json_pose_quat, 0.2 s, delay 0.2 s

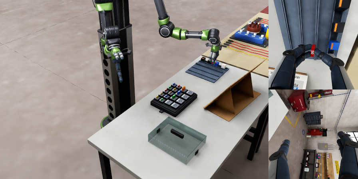R 504 -468 1259, 85 -49 -17, 15 -8 99, 126, tips 0 -75 146, 12 74 147, -12 74 147. L 488 457 911, 0 -8 -100, -3 100 -8, 3, tips 0 9 144, 12 -11 146, -12 -11 146. Base. Camera 1425 -1189 1966, -61 54 -58, 68 73 -4
{"right": {"position": [0.504, -0.468, 1.259], "rotation": [0.558, 0.662, 0.383, 0.321], "gripper": 0.126, "thumb": [0.000, -0.075, 0.146], "index": [0.012, 0.074, 0.147], "middle": [-0.012, 0.074, 0.147]}, "left": {"position": [0.488, 0.457, 0.911], "rotation": [0.001, -0.014, 0.999, -0.042], "gripper": 0.003, "thumb": [0.000, 0.009, 0.144], "index": [0.012, -0.011, 0.146], "middle": [-0.012, -0.011, 0.146]}, "base": [0.000, 0.000, 0.000]}

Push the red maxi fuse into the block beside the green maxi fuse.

{"right": {"rotation": [0.558, 0.663, 0.383, 0.321]}, "left": {"position": [0.497, 0.367, 0.952], "rotation": [-0.004, 0.122, 0.992, -0.040], "gripper": 0.000, "thumb": [0.000, -0.012, 0.131], "index": [0.012, 0.008, 0.137], "middle": [-0.012, 0.008, 0.137]}}
